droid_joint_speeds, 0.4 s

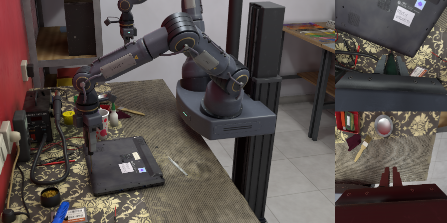R joints 0 3 -23 111 -20 60 -13, 341 -377 233, 0 0 -100, 0 -100 0, 8. L joints 21 46 20 76 -39 63 -147, 562 304 125, 0 0 -100, -35 94 0, 26. Torso joints 497. Base. Camera 588 1452 747, -22 -89 -41, -97 23 1

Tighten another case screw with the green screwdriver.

[0.00, 0.00, 0.00, 0.00, 0.00, 0.00, 0.00, 0.92, -0.16, -0.04, -0.25, -0.03, 0.21, -0.03, 1.15, 1.00, 0.000, 0.000, 0.000, 0.000]
